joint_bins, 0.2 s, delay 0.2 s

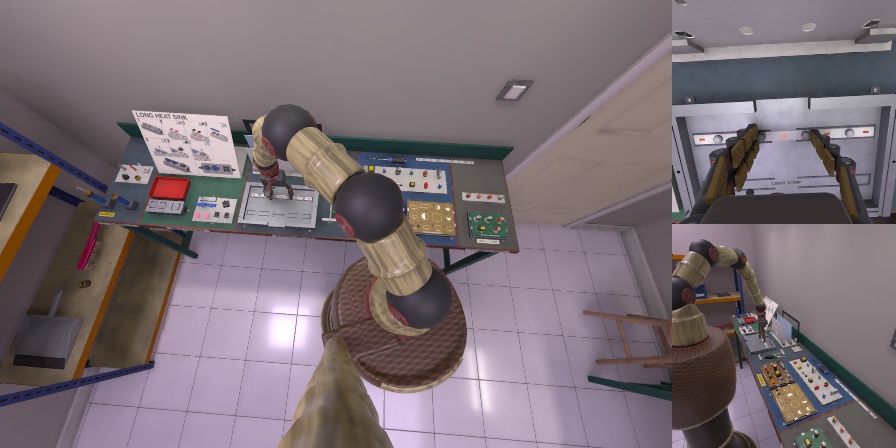R joints -25 50 35 66 -1 29 46, 615 271 18, 1 0 -100, -35 -94 0, 79. Torso joints 418. Base. Camera 33 181 1049, 34 -10 -93, -27 -96 0

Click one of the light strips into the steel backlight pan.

128 131 128 126 128 127 128 140 128 128 128 128
